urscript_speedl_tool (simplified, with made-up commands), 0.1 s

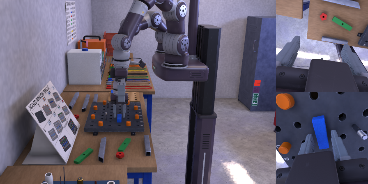R -96 629 1614, 0 100 -2, -100 0 -5, 40. L -64 391 1235, 0 100 0, -4 0 100, 94. Base. Camera 692, 0 29 96, 100 -2 0

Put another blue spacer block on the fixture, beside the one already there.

right: speedl(in_tool([-0.212, 0.001, -0.054, 0.00, 0.00, 0.00]), a=5)
right: rq_move(145)
left: speedl(in_tool([0.000, 0.000, 0.000, 0.00, 0.00, 0.00]), a=5)
left: rq_move(0)
set_base([0.000, 0.000, 0.00])
